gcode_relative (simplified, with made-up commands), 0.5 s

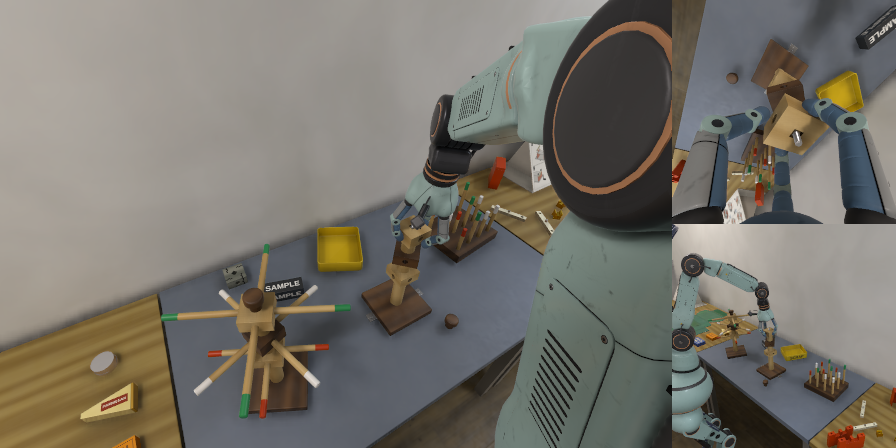R 377 -202 279, 12 1 -99, 99 5 12, 45, tips 0 -27 147, 32 13 149, -28 12 149. Base. Head -29 42. Camera 46 170 730, 65 -35 -67, -48 -88 0

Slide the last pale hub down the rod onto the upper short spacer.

G91 G1 X0.0 Y0.1 Z0.6 A0.0 B0.0 C0.0 S82.9
M100 (thumb) 0.0 -11.1 0.0
M100 (index) 37.2 14.9 2.5
M100 (middle) -37.9 14.2 5.1
